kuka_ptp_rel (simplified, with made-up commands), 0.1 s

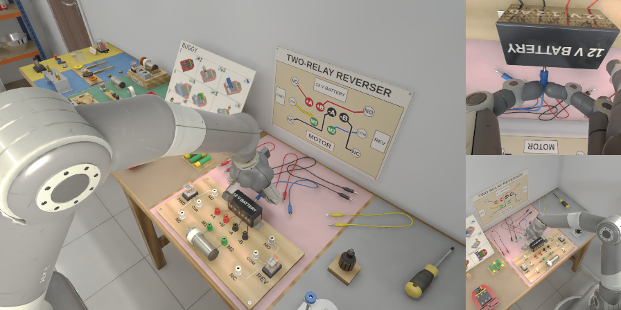R joints 36 26 41 107 -42 41 -76, 663 -35 907, 34 -2 -94, 5 100 0, 2, tips 0 -13 158, 30 95 176, 0 12 160, -30 99 175. Torso joints 650. Base. Camera 212 -388 1553, 52 54 -66, 70 -72 -3

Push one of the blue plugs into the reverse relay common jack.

PTP_REL {A1 0.88, A2 -0.50, A3 0.71, A4 0.04, A5 0.90, A6 0.89, A7 -1.32}
GRIP(0.0)
